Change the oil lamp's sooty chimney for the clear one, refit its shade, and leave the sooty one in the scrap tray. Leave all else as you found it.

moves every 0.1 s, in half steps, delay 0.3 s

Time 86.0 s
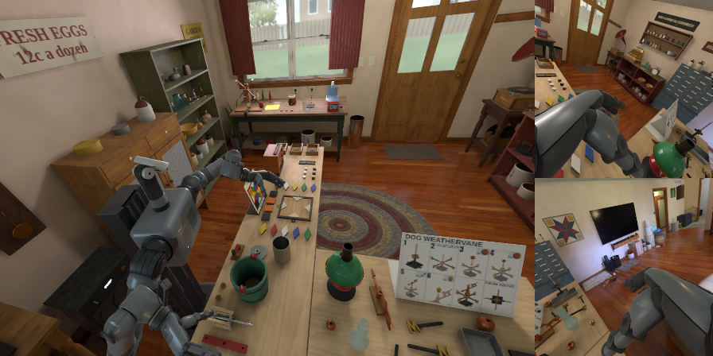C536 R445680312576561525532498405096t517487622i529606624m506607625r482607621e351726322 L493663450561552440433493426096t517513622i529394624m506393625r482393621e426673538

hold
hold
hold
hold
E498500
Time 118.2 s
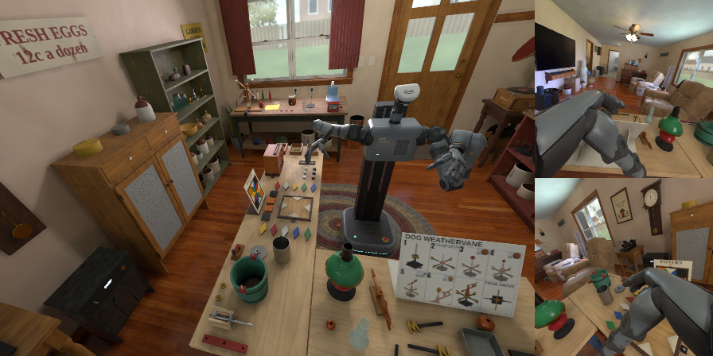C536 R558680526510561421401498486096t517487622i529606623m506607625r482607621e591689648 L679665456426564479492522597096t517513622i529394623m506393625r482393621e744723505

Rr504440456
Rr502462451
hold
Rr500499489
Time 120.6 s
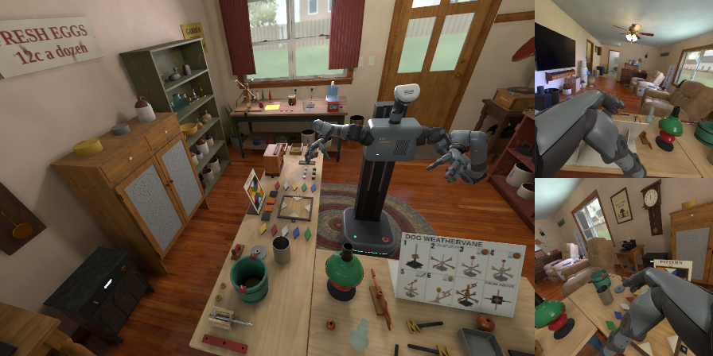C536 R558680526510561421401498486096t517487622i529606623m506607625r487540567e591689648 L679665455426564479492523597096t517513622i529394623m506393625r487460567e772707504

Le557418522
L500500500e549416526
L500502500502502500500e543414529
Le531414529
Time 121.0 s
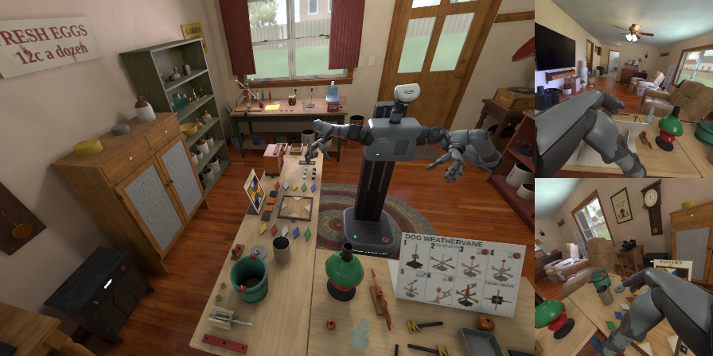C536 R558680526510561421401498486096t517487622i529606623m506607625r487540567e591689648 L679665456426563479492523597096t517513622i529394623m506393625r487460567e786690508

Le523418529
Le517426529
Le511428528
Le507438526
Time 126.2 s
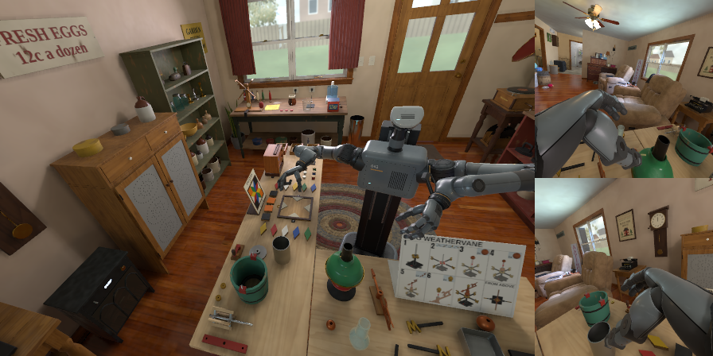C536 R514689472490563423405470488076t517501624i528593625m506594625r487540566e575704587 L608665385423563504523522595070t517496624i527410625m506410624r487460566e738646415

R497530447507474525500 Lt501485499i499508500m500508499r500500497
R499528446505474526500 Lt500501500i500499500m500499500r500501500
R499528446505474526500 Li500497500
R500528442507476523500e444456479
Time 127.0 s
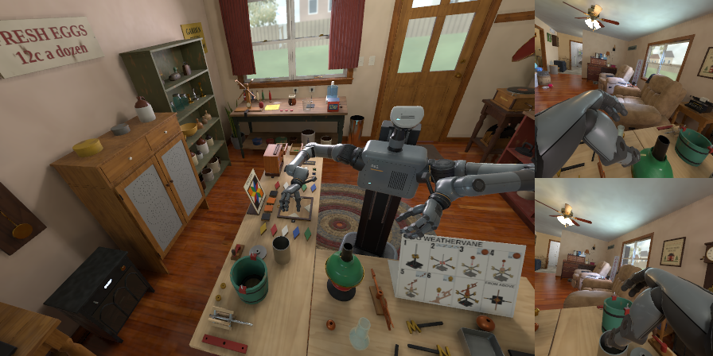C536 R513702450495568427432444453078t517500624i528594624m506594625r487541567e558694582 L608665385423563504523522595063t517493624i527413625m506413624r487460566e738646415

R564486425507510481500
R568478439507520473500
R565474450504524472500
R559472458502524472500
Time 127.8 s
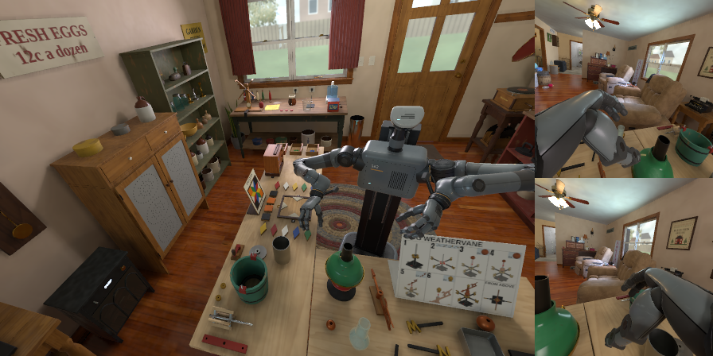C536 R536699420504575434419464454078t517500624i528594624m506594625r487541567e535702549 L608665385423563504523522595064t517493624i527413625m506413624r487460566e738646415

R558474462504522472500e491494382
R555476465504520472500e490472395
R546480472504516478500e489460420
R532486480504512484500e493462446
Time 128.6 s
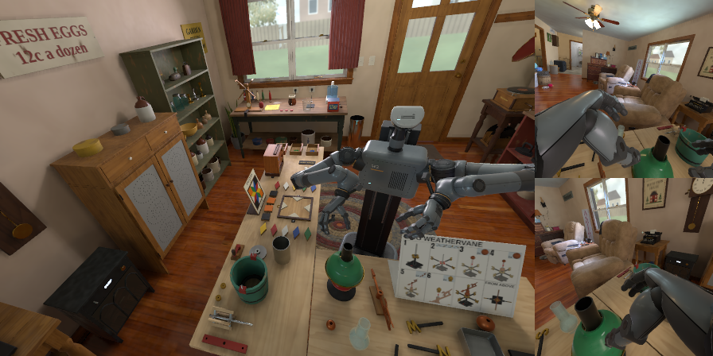C536 R558691407512576436402500481078t517500624i528594624m506594625r487541567e529697505 L608665385423563504523522595064t517493624i527413625m506413624r487460566e738646415

R505518480e496486495
R512536461e494474487
R514548448e498480478
R513554444
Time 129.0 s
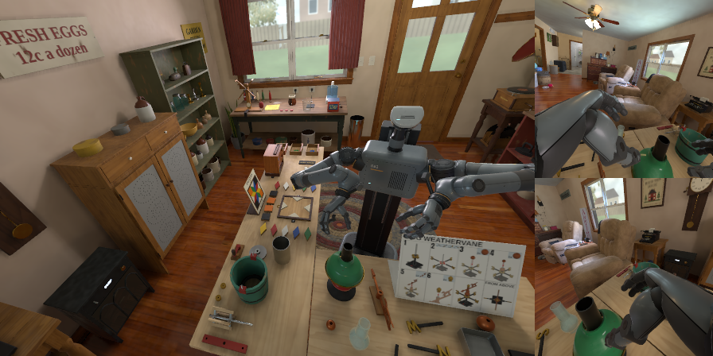C536 R558692406513576436402500481078t517500624i528594624m506594625r487541567e528696505 L608665385423563504523522595064t517493624i527413625m506413624r487460566e738646414

R512552447
R512548455
R510540464
R506532471e504504486
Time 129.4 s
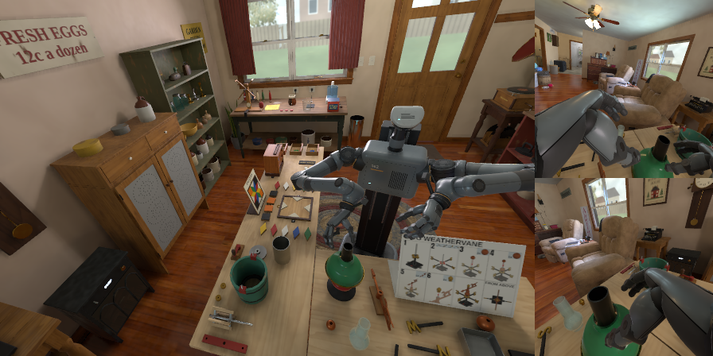C536 R561703394512576436402500481078t517500624i528594624m506594625r487541567e530696498 L608665385423563504523522595064t517493624i527413625m506413624r487460566e738646414

R504518484e500496494
hold
hold
hold
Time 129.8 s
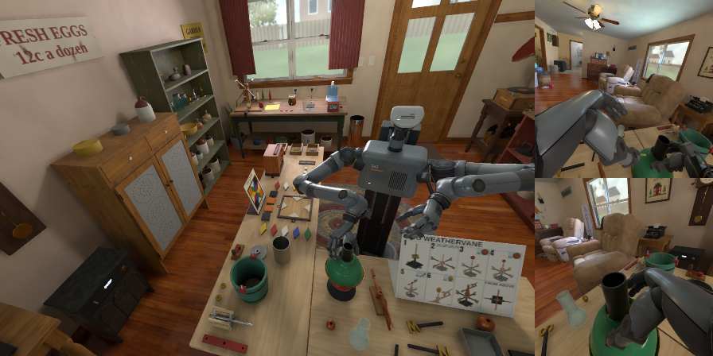C536 R562710388512576436402500481078t517500624i528594624m506594625r487541567e531697495 L608665385423563504523522595064t517493624i527413625m506413624r487460566e738646415

Rt500503500i500497500m500497500
Rt500506501i500496501
Rt500502500i500497500m500498500
Rt500506500i500496500m500497500r500500499
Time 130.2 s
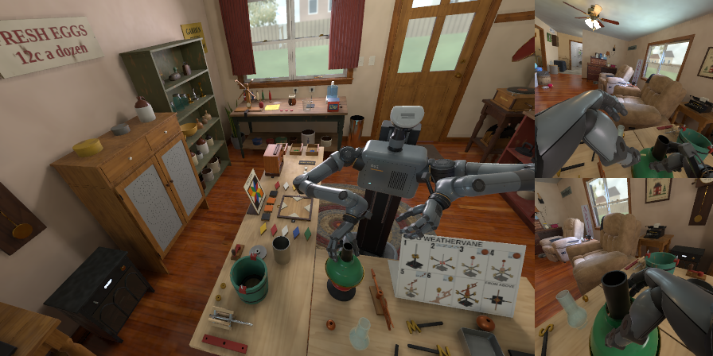C536 R562710388512575436402500481077t517500624i528593624m506593625r487541567e531697495 L608665385423563504523522595064t517493624i527413625m506413624r487460566e738646414

R500498500t500511500i500493500m500494500r500500497
Rt500502500i500497500m500495500r500499500
Rt500503500i500495500m500495500
R500500500t500502500i500495500m500495500r500500502
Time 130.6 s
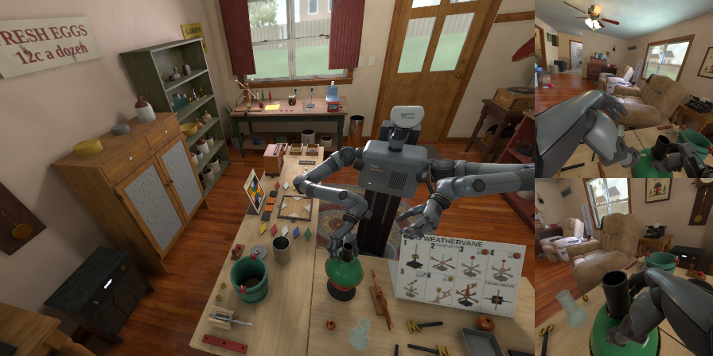C536 R562710388512576436402500481064t517508624i527588625m506589625r487541566e531697495 L608665385423563504523522595064t517493624i527413625m506413624r487460566e738646414

Rt500502500m500495500
Rt500503500i500495500m500495500
Rt500503500i500500499m500495500
Rt500498500i500501500m500495500
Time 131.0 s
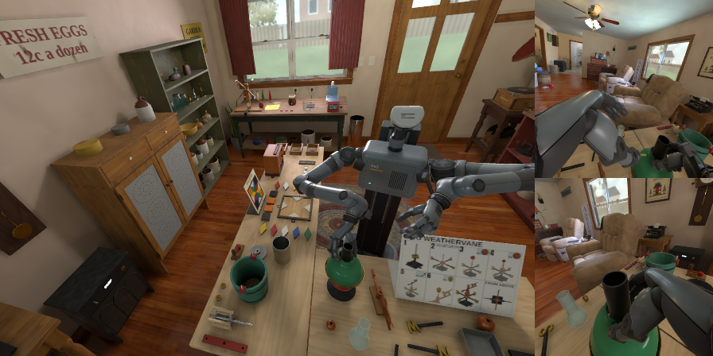C536 R562710388512576436402500481055t517511624i527582625m506582625r487540567e531697495 L608665385423563504523522595064t517493624i527413625m506413624r487460566e738646415

Rt500504499i500497500m500498499r500500499
Rt500514498i499492500m500494498r500500497
R500500500t501524496i499488499m500491497
Rt501524497i499489499m500490498r500500497
R500496500t502525496i499487498m500487497r500500497
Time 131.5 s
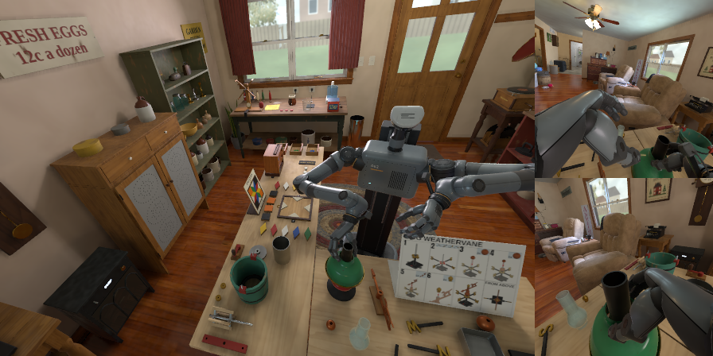C536 R562710388512576436402500481052t517511624i527580625m506579624r487540566e531697495 L608665385423563504523522595064t517493624i527413625m506413624r487460566e738646415

R500478500i499486498r500500497
R500454500r500500497
R501426502r500500497e490456486
R501408502e489438482
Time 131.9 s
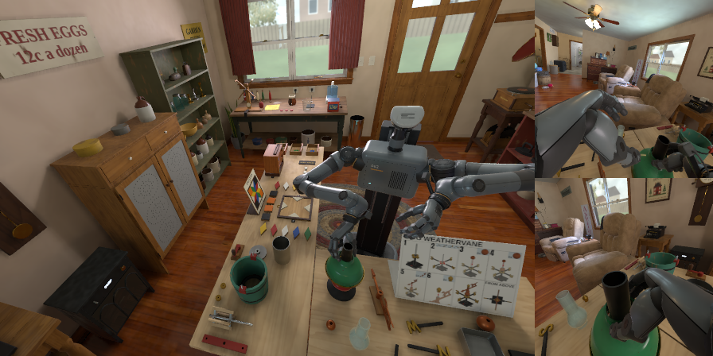C536 R562709388513576436402500481050t516513624i527580625m506579624r487540562e531696494 L608665385423563504523522595064t517493624i527413625m506413624r487460566e738646415

R501398502r500501497
R501396502
R499394504500498500500e496432487
R498398513t504525495r500501499e496428495
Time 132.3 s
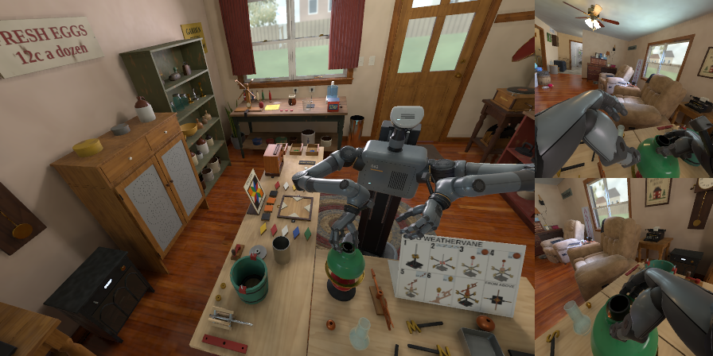C536 R562691388512576436402500481050t516513624i527579625m506579624r487541558e530685490 L608665385423563504523522595064t517493624i527413625m506413624r487460566e738646415

R492412538e490448515
R485434565e483472536
R477464586
R472492598 L495502504
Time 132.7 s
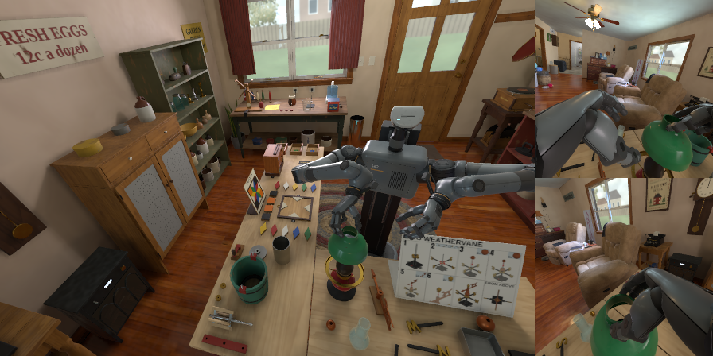C536 R561670391513576436402500480050t517513624i527579625m506578624r487542557e529672489 L608665384423563504523522595064t517493624i527413625m506413624r487460566e738646415

R473506601 L476512505505492496500
R473510601 L456526506510484491500
R473512600e494504623 L433538507513478488500
R474512597e506502627 L417548509515472485500
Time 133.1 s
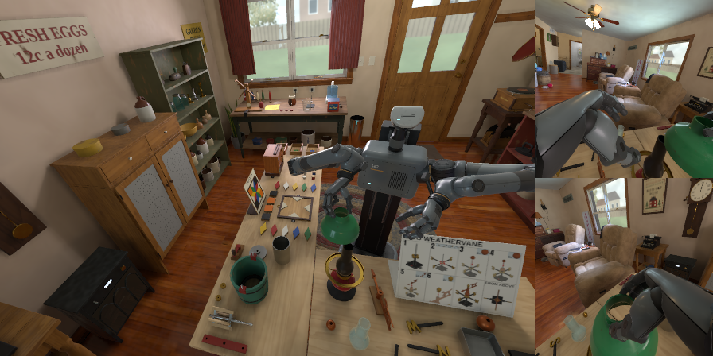C536 R556665411513575435402500480050t517513623i527579625m506578624r486542557e524671507 L606666385423564503521520596064t517493624i527413625m506413624r487460566e736646412

R478510581e513502611 L412552511516470485500
R486508558e514510575 L416550512516472485500
R494502531e509504539 L432540509513476488500
Re503500512 L452530506510482491500
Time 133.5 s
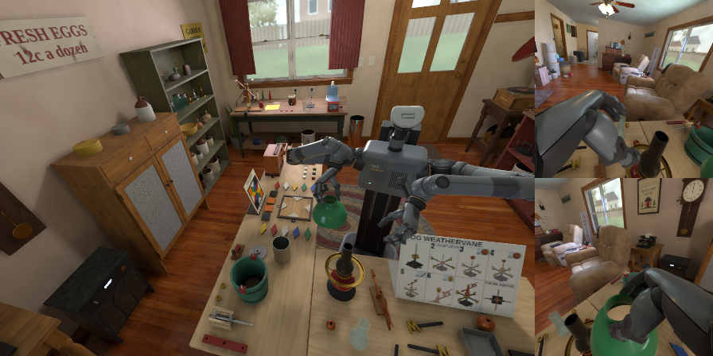C536 R551667429513575435402500480050t517513623i527579625m506578624r487542557e524671528 L592674386429570498507510599064t517493624i527413625m506413624r487460566e719645401

R502498499501500502500 L478518502505490496500
hold
L501498502
hold
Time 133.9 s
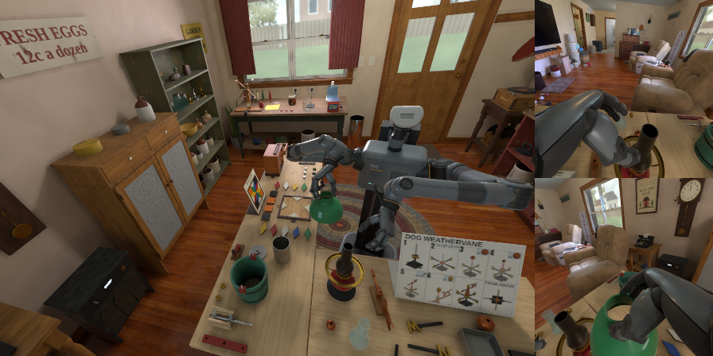C536 R550668435513576436402500480050t517513623i527579625m506578624r486542557e526672538 L578683388435576494491500600064t517493624i527413625m506413624r487460566e693646394

L498502501
L486514494
L472528491
L462538490
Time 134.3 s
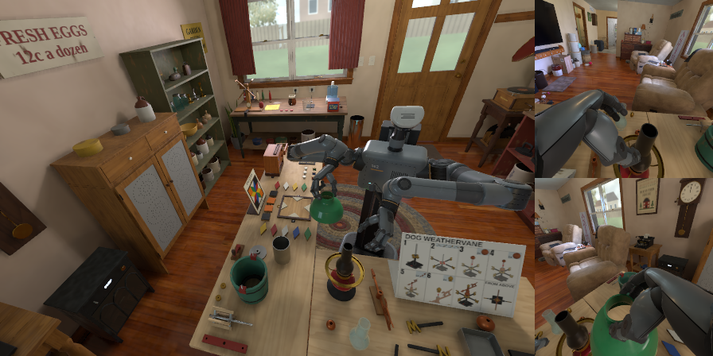C536 R550668435513576436402499480050t517513623i527579625m506578624r486542557e526672538 L578683388435576494490500600064t517494624i527413625m506413624r487460566e693646394

L457544489
L460542493
L465538495500500500500
L472532498
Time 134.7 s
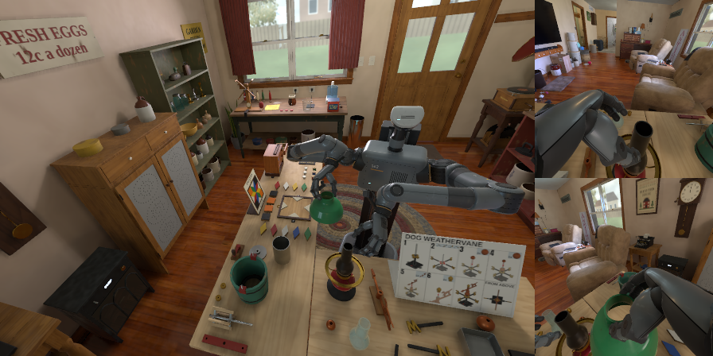C536 R550668435513576436402500480050t517513623i527579625m506578624r486542557e526672538 L570691385435576494491500600064t517493624i527413625m506413624r487460566e685650393

L479526498
L489514499
hold
hold
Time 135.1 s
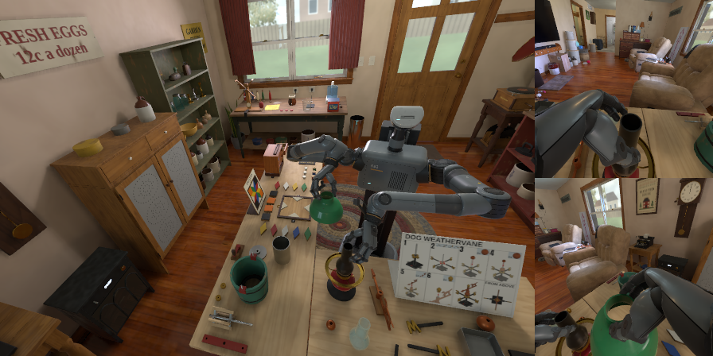C536 R550668435513576436402500480050t517513623i527579625m506578624r486542557e526672538 L564697385436576494491500600064t517494624i527413625m506413624r487460566e679653393

hold
hold
L500500500
L500498500
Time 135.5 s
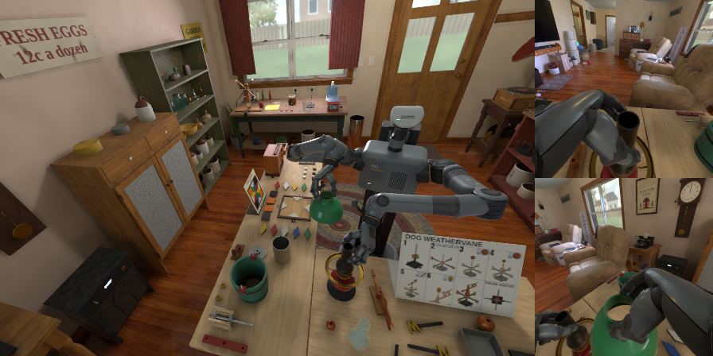C536 R550668435513576436402500480050t517513623i527579625m506578624r486542557e526672538 L563699384435576494491500600064t517493624i527413625m506413624r487460566e678653393

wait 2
L503496503t500499500m500501500
L504492505t500492500i500503500m500504500r500499499
Lt500498500i500502500m500502500r500499500
Lt500496500i500504500m500505500
Lt500496500i500504500m500505500r500500501
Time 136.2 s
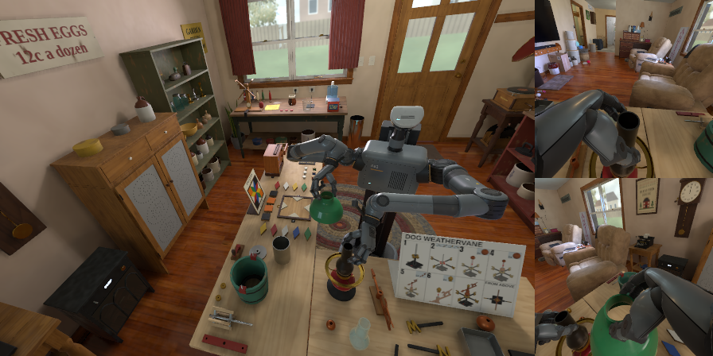C536 R550668435513576436402500480050t517513623i527579625m506578624r486542557e526672538 L563698385435576494491500600064t517493624i527413625m506413624r487460566e678653393

Lt500496500i500505500m500505500
Lt500496500i500505500m500505500
Lt500497500i500505500m500505500
Lt500496500i500505500m500505500
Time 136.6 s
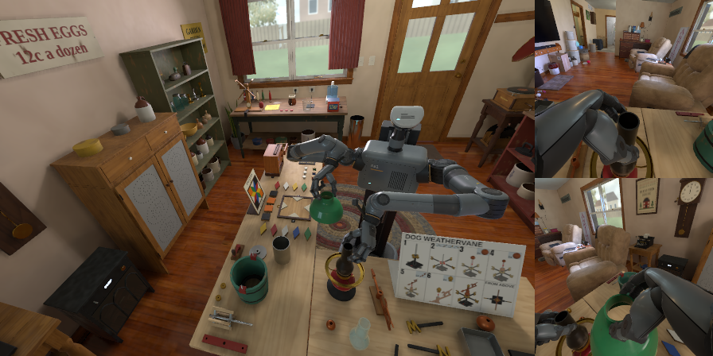C536 R550668435513576436402500480050t517513623i527579625m506578624r486542557e526672538 L564697385435576494491500600052t517487624i527418625m506419625r487459567e678653393

Lt500496500i500505500m500505500
Lt500496500i499506500m500505500
Lt500496500i499506500m500505500
Lt500496500i499506500m500505500
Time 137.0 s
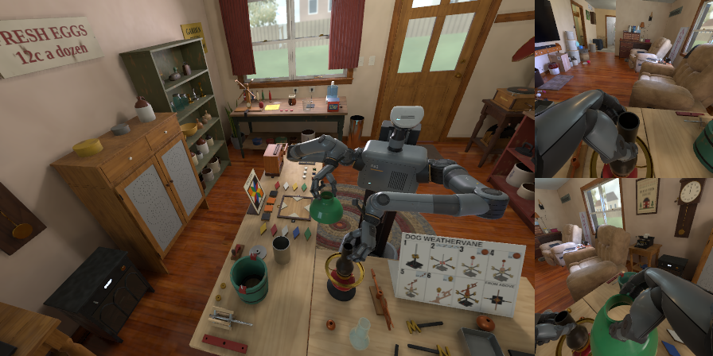C536 R550668435513576436402500480050t517513623i527579625m506578624r486542557e526672538 L564697385435576494491500600042t517483624i526424625m506425624r487459567e678653393

Lt500498500i500502500m500501500
Lt501486497i500506498m500505498r500500498
Lt502475493i499511497m500510496r500500497
Lt503469491i499515496m500513495
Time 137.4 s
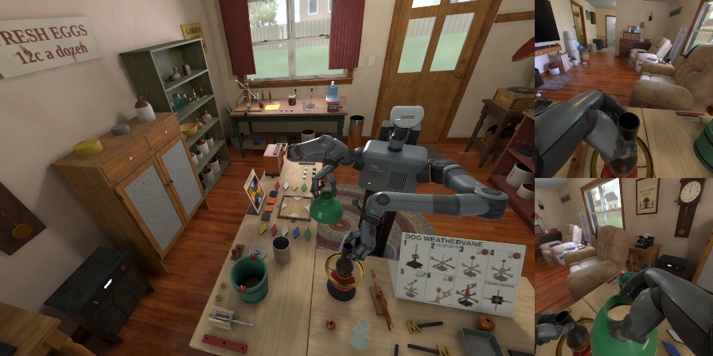C536 R550668435513576436402500480050t517513623i527579625m506578624r486542557e526672538 L564697385435576494491500600035t517481624i526430625m506430625r487459567e678653393

L501496502t503471491r500500497
L501476502t503471491i499517496m500515495r500500497
L502452499r500500497
L510432493500498500500r500500497
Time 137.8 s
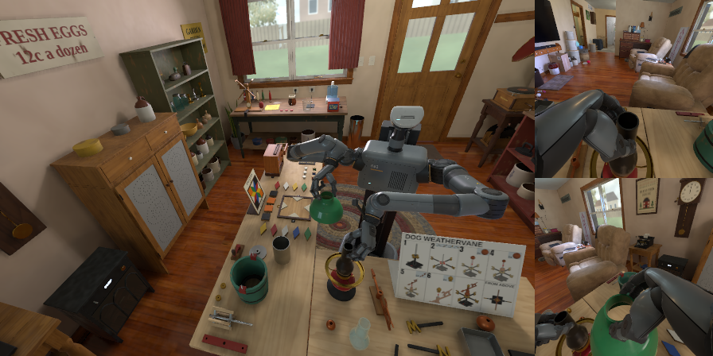C536 R550668435513576436402500480050t517513623i527579625m506578624r487542557e526672538 L564697385435576494491500600032t517478623i526430625m506430624r487459564e678653393

L521424486500496500500
L547450468500490500500r500499497
L571482450500484500500
L583502441500480500500
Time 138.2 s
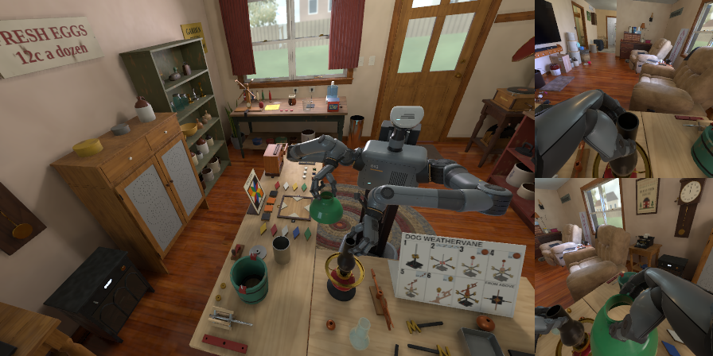C536 R550668435513576436402500480050t517513623i527579625m506578624r487542557e526672538 L566685384436576493489500599031t517478623i526431625m506431624r487459560e681648394

L582504439500480500500i499516495r500499498
L583504441500480500500
L581502443499480498500e561496509
L581502443499480498500e558494512
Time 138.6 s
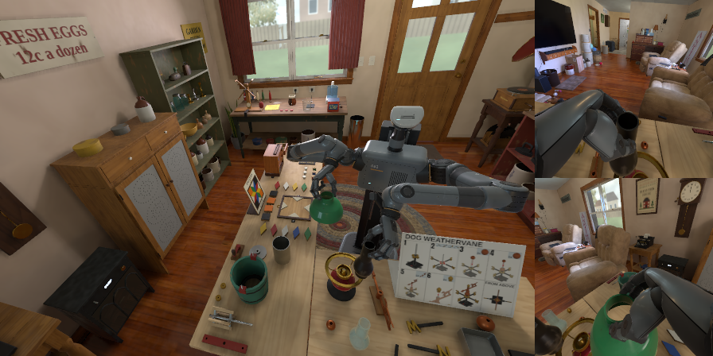C536 R550668435513576436402500480050t517513623i527579625m506578624r486542557e526672538 L582683371437576484476500597031t517478623i526431625m506431624r487458557e694647394

L581502441500480500500
L583504441502480499500
L583504441500480500500
L581504441499480498500
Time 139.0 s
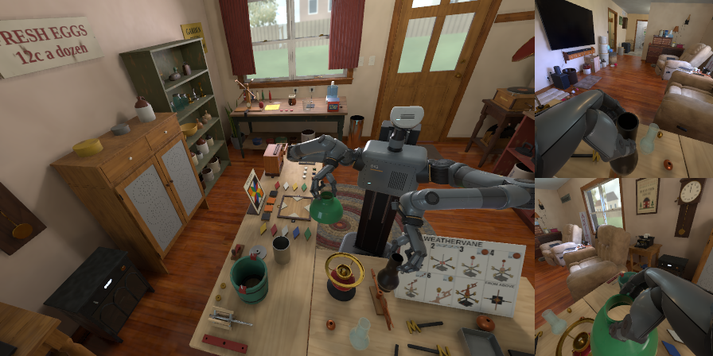C536 R550668435513576436402500480050t517513623i527579625m506578624r487542557e526672538 L600684358440576475462500592031t517478623i526431625m506431624r486458556e708647396

L581502441499480498500
L583502441500480500500
L581502441500480500500
L583504441500480500500
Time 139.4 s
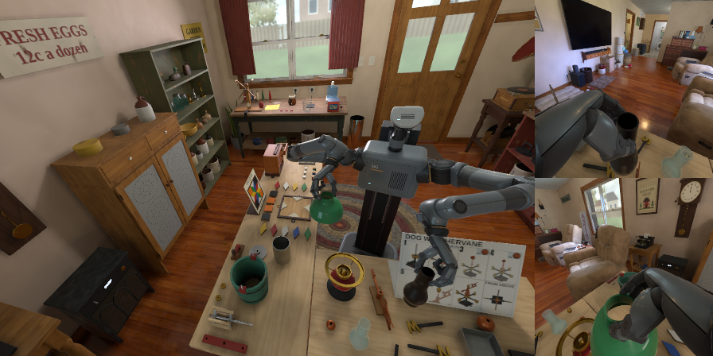C536 R550668435513576436402500480050t517513623i527579625m506578624r486542557e526672538 L618685345445577467448500586031t517478623i526431625m506431624r486458556e718648400

L581504441500480500500
L579508442499480498500
L578516444499482498500e520500513
L572528448500482500500e518502511
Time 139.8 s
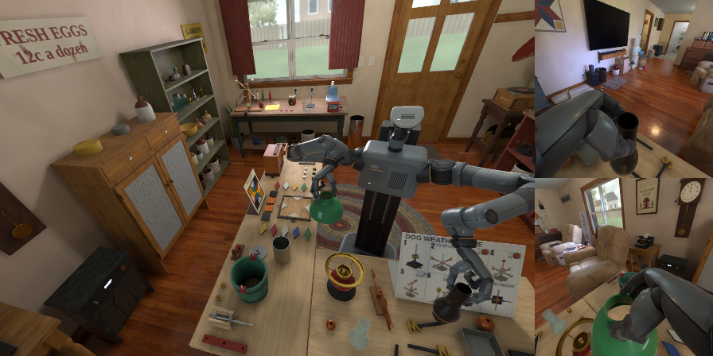C536 R550668435513576436402500480050t517513623i527579625m506578624r487542557e526672538 L634685333449576460438500578031t517478623i526431625m506431624r486458556e725649403

L567538451500484500500e512510505
L561550457500486500500e509512502
L553558462500486500500
L547564468500488500500
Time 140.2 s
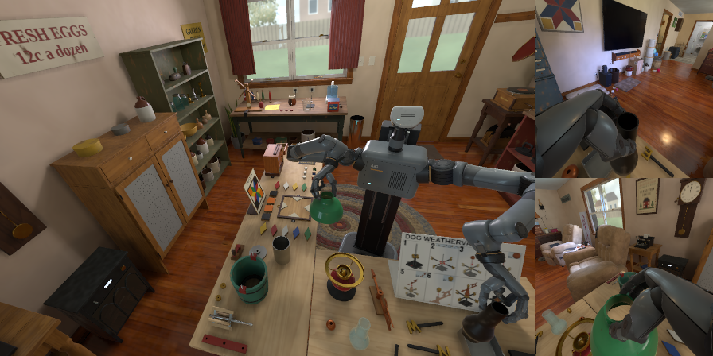C536 R550668435513576436402500480050t517513623i527579625m506578624r486542557e526672538 L652692320456577453427500568031t517478623i526431625m506431624r486458556e730651406

L540564472500490500500
L535556477498492499500
L529544483498494499500
L514524492500496500500
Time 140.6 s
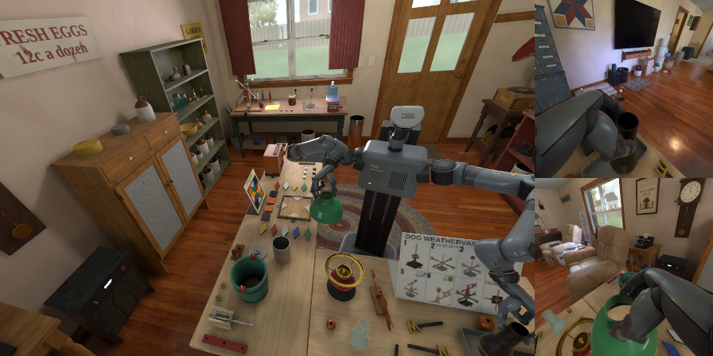C536 R550668435513576436402500480050t517513623i527579625m506578624r486542557e526672538 L663705312461577450421499561031t517478623i526431625m506431624r486458556e731654405

L503506497
hold
Lt505470491
L501498502
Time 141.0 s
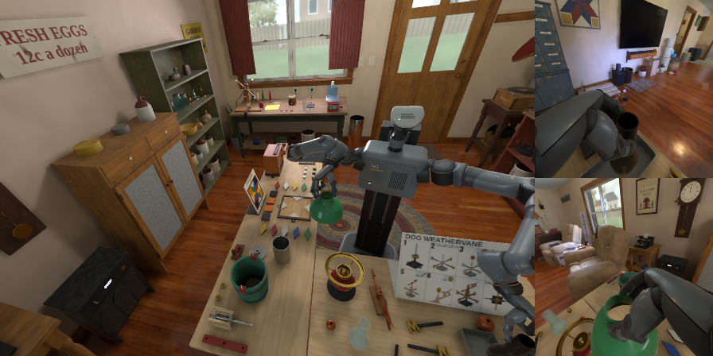C536 R550668435513576436402500480050t517513623i527579625m506578624r486542557e526672538 L667711309462577448419500559031t517478623i526431625m506431624r486458556e730656404

hold
L502510501
L504528501
L506546500
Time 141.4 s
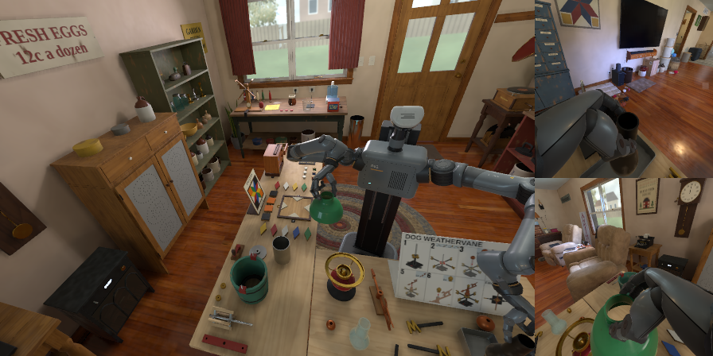C536 R550668435513576436402500480050t517513623i527579625m506578624r486542557e526672538 L667711309462577448419500559031t518478624i526431625m506431624r486458556e730656404

L508554500
L508552500
L504542501
L502532501
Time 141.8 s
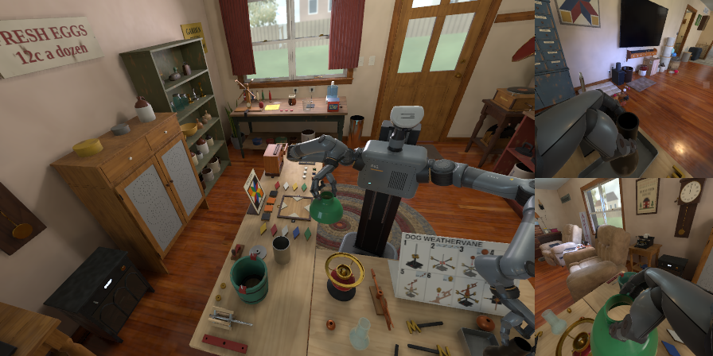C536 R550668435513576436402500480050t517513623i527579625m506578624r487542557e526672538 L668720309463577448419500559031t518478624i526431625m506431624r486458556e730658403

L501522502t502470491
L501516502
hold
hold
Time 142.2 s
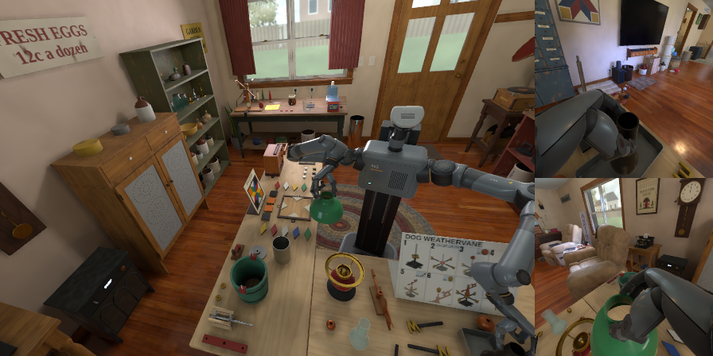C536 R550668435513576436402500480050t517513623i527579625m506578624r486542557e526672538 L668728309462577448419500559031t518478624i526431625m506431624r486458556e729661402

hold
hold
Lt502477494i499512497m500511496
Lt501492499i500504499m500504499
Lt500501500i500499500m500499500
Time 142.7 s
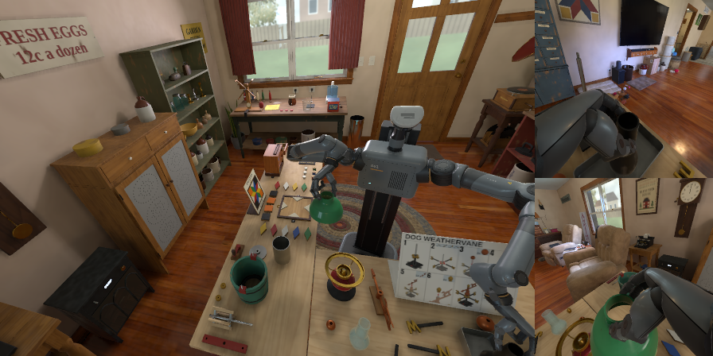C536 R550668435513576436402500480050t517513623i527579625m506578624r486542557e526672538 L668728309462576448419500559031t517478624i526431625m506431624r486458556e729661402

Lt500501500i500499500
Lt500501500i500498500m500498500
Lt500501500i500498500m500498500
Lt499504500i501495500m500494500r500501502
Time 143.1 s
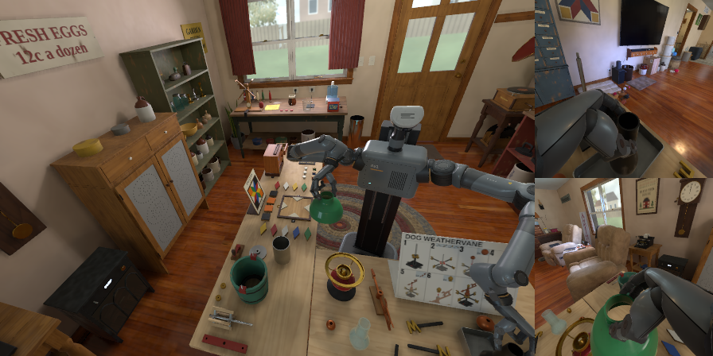C536 R550668435513576436402500480050t517513623i527579625m506578624r486542557e526672538 L668728309462577448419500559035t518481624i526429625m506430625r486458556e729661402

Lt499509499i501491500m500490500r500501505
Lt499506500m500492500r500501505
Lr500501506
Rt502525496m500488498r500501500 Lr500501505
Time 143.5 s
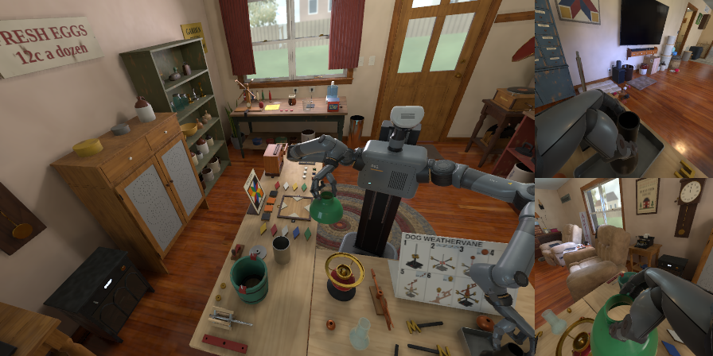C536 R550668435513576436402500480050t517513623i527579625m506578624r486542557e526672538 L668729309463577448419500559042t517483624i526425625m506425625r487458557e728661402

Lt500499500r500501505
L502496501t500501500i500498500m500498500
L510480512t500505500i501494500m500494500
L518460526
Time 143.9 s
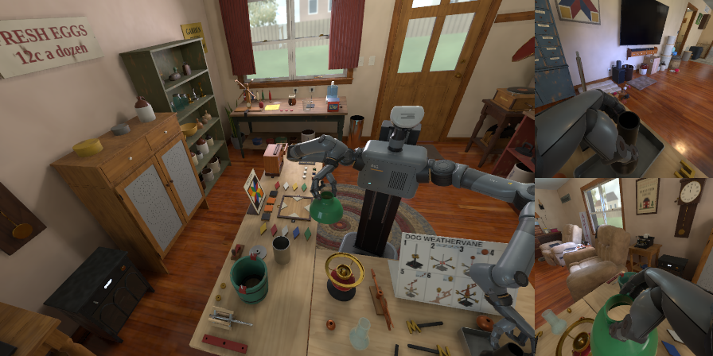C536 R550668435513576436402500480050t517513623i527579625m506578625r486543556e526672538 L668729309463577448419500559053t517488624i527419625m506419625r487460565e728661402

L517442539500502500500
L507436544500504500500
L470450540500510500500
L430468531501514502500
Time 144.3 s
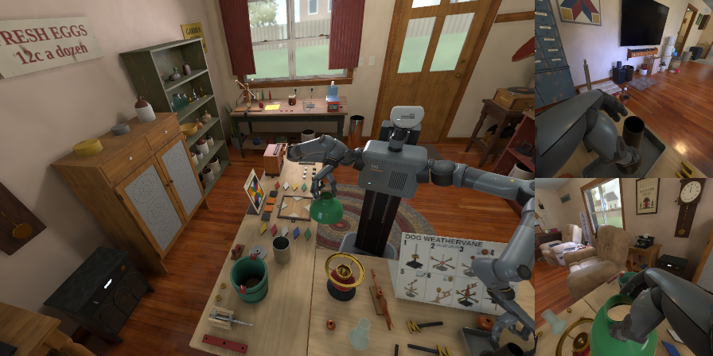C536 R550668435513576436402500480050t517512623i526579625m506578625r486543557e526672538 L671721314462577448419500559063t517493624i527414625m506414625r487460567e734657406

L407484523501516502500e468498476
L401492518500518500500e461496472
L401494518500518500500
L402492520499518502500
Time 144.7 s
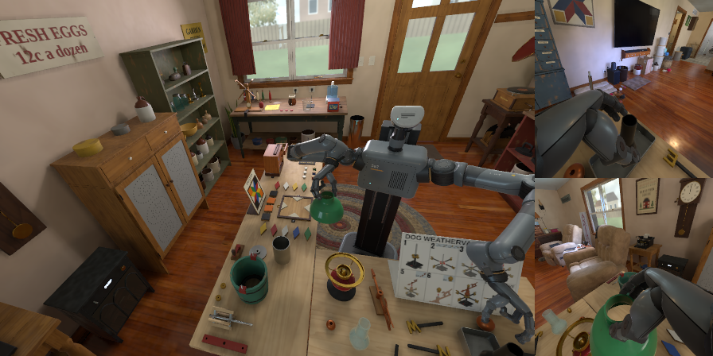C536 R550668435513576436402499480050t517512623i526579625m506578625r486543557e526672538 L661714321458576451424500565064t517493624i527413625m506413625r487460567e735655408

L402494520499518502500
L403496518498518501500
L401496518500518500500
L401498518501518502500
